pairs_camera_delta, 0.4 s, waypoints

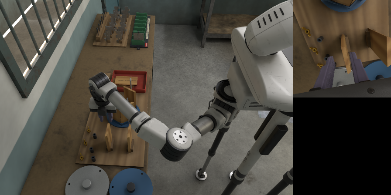R -182 96 1020, -2 68 73, 100 5 -2, 30. Camera 1829, 1 -68 -73

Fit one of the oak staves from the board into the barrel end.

position x=+2 y=+37 z=+1 rotation rx=-0.3 ry=+0.2 rz=-0.4
